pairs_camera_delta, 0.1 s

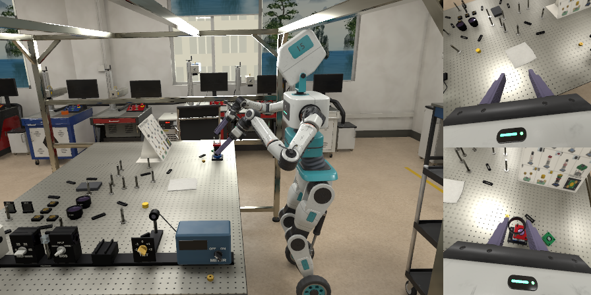R -32 -111 2189, -63 75 20, -4 -29 95, 47. L -7 13 1687, -63 67 39, 26 -29 92, 65. Base. Camera 741, -2 -96 -29

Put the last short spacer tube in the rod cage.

R: position x=-3 y=+7 z=+27 rotation rx=+0.1 ry=+2.9 rz=+0.9 grip=-4 | L: position x=+0 y=+0 z=+0 | base forward=+0 left=+0 turn_left=+0.0
